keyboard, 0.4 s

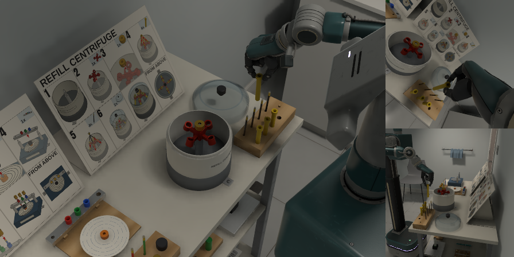R 181 921 1035, 7 99 12, -92 2 40, 5, tips 15 32 124, 16 60 126, 7 44 66, -10 42 59, -21 40 53. Base. Camera 1169, 1 74 68, 100 -1 0

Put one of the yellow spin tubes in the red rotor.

> a79 r19 s49 i8 e6 l3 x5
